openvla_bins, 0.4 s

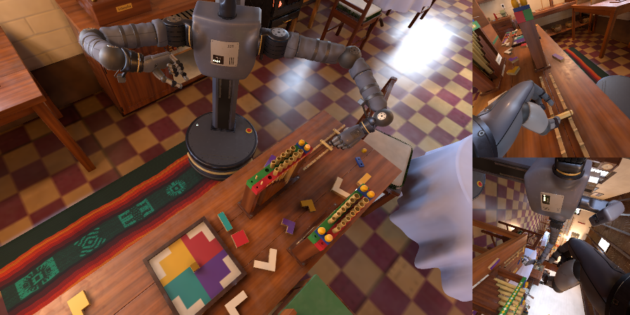R -189 -265 870, 78 58 23, 42 -76 49, 14, tips 15 27 124, 15 67 125, 6 43 74, -10 40 66, -21 39 60. L 448 -79 1158, -33 21 92, 76 -52 39, 15, tips 15 -26 124, 15 -68 125, 6 -43 74, -10 -40 66, -22 -40 59. Base. Camera 1730, 8 -53 -84

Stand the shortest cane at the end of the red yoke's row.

128 128 128 128 128 128 37 128 128 128 128 128 128 128 128 128 128 128 128 128 128 128 130 129 132 129 127 131 39 128 128 128 128 128 128 128 128 128 128 128 128 128 128 128 128 128 128
